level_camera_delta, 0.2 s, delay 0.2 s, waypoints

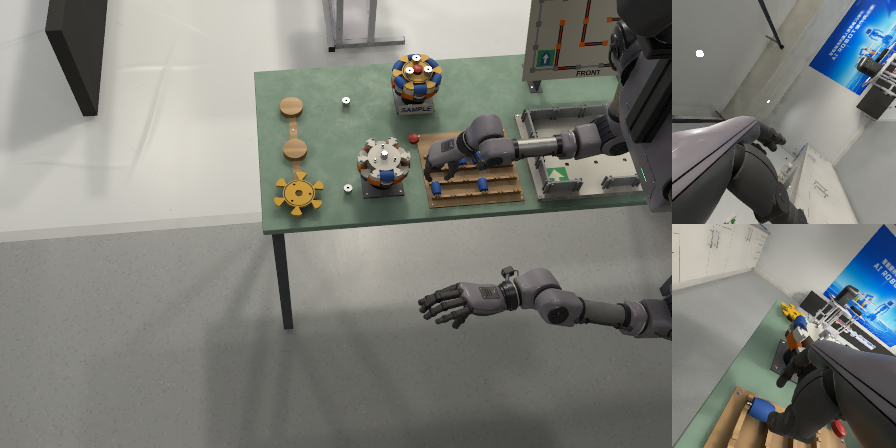R 309 1675 1156, 1 100 -1, -100 1 5, 19, tips 15 23 124, 23 70 125, 5 44 74, -11 40 66, -27 38 59. L 248 1461 641, -70 65 -31, 70 71 -7, 96, tips 15 12 123, 26 -105 124, 5 -106 125, -16 -106 122, -40 -102 103. Base. Camera 2556, 1 86 51, 100 -1 0

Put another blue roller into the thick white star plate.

R502523500501502501499t500500500i500500500m500500499r500500500l500500500 L500500500500500500500 B500500500
